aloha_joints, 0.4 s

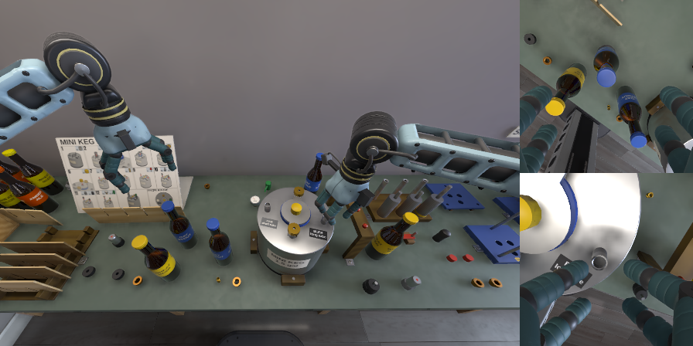R joints 103 58 -96 123 -82 90 -48, 391 -188 973, 0 0 -100, 40 -92 0, 27, tips 18 -22 131, 19 22 131, -19 22 131, -19 -21 131. L joints 101 60 -78 108 -78 109 1, 433 259 1072, 0 0 -100, 66 -75 0, 86, tips 19 51 131, 19 -51 131, -19 -51 131, -19 51 131. Torso joints 666. Base. Head 0 45. Camera 134 0 1369, 71 0 -71, 0 -100 0
[1.760, 1.055, -1.356, 1.882, -1.357, 1.896, 0.023, 0.77, 0.019, 0.051, 0.131, 0.019, -0.051, 0.131, -0.019, -0.051, 0.131, -0.019, 0.051, 0.131, 1.796, 1.008, -1.680, 2.154, -1.426, 1.574, -0.843, 0.24, 0.018, -0.022, 0.131, 0.019, 0.022, 0.131, -0.019, 0.022, 0.131, -0.019, -0.021, 0.131, 0.666, 0.000, 0.000, 0.000, -0.001, 0.786]

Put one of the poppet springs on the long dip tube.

[1.759, 1.056, -1.356, 1.883, -1.357, 1.895, 0.024, 0.77, 0.019, 0.051, 0.131, 0.019, -0.051, 0.131, -0.019, -0.051, 0.132, -0.019, 0.051, 0.131, 1.799, 0.940, -1.677, 1.989, -1.399, 1.599, -0.261, 0.16, 0.019, -0.017, 0.131, 0.019, 0.018, 0.131, -0.019, 0.017, 0.131, -0.019, -0.016, 0.131, 0.666, 0.000, 0.000, 0.000, -0.001, 0.786]
